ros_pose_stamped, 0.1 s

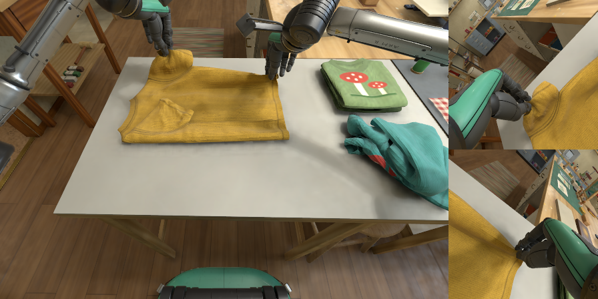R 615 -122 910, 7 0 -100, 100 0 7, 0, tips 15 42 124, 22 52 126, 4 52 126, -13 47 122, -27 49 110. L 660 146 952, 10 -3 -99, -95 30 -10, 0, tips 16 -38 125, 22 -51 126, 5 -48 126, -13 -48 122, -28 -49 109. Base. Head 0 46. Camera 153 0 1240, 56 0 -83, 0 -100 0
right_pose: {position: {x: 0.6152, y: -0.1222, z: 0.9096}, orientation: {x: 0.706, y: 0.707, z: 0.025, w: 0.026}}
right_gripper: {position: 0.0000}
right_thumb: {thumb_x: 0.0146, thumb_y: 0.0415, thumb_z: 0.1244}
right_index: {index_x: 0.0223, index_y: 0.0520, index_z: 0.1262}
right_middle: {middle_x: 0.0039, middle_y: 0.0517, middle_z: 0.1260}
right_ring: {ring_x: -0.0129, ring_y: 0.0470, ring_z: 0.1220}
right_little: {little_x: -0.0271, little_y: 0.0492, little_z: 0.1096}
left_pose: {position: {x: 0.6600, y: 0.1458, z: 0.9517}, orientation: {x: -0.590, y: 0.805, z: -0.041, w: 0.031}}
left_gripper: {position: 0.0000}
left_thumb: {thumb_x: 0.0156, thumb_y: -0.0376, thumb_z: 0.1247}
left_index: {index_x: 0.0220, index_y: -0.0509, index_z: 0.1259}
left_middle: {middle_x: 0.0053, middle_y: -0.0482, middle_z: 0.1256}
left_ring: {ring_x: -0.0126, ring_y: -0.0475, ring_z: 0.1220}
left_little: {little_x: -0.0278, little_y: -0.0494, little_z: 0.1095}
base: {forward: 0.0000, left: 0.0000, turn_left: 0.000}
head: {pan: -0.001, tilt: 0.801}

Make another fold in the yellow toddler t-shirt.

right_pose: {position: {x: 0.6080, y: -0.1221, z: 0.9142}, orientation: {x: 0.706, y: 0.707, z: 0.037, w: 0.038}}
right_thumb: {thumb_x: 0.0213, thumb_y: 0.0836, thumb_z: 0.0984}
right_index: {index_x: 0.0182, index_y: 0.0268, index_z: 0.1134}
right_middle: {middle_x: 0.0048, middle_y: 0.0388, middle_z: 0.1186}
right_ring: {ring_x: -0.0129, ring_y: 0.0469, ring_z: 0.1220}
right_little: {little_x: -0.0270, little_y: 0.0492, little_z: 0.1096}
left_pose: {position: {x: 0.6357, y: 0.1458, z: 0.9624}, orientation: {x: -0.614, y: 0.786, z: -0.051, w: 0.040}}
left_thumb: {thumb_x: 0.0213, thumb_y: -0.0800, thumb_z: 0.0992}
left_index: {index_x: 0.0176, index_y: -0.0240, index_z: 0.1119}
left_middle: {middle_x: 0.0049, middle_y: -0.0358, middle_z: 0.1181}
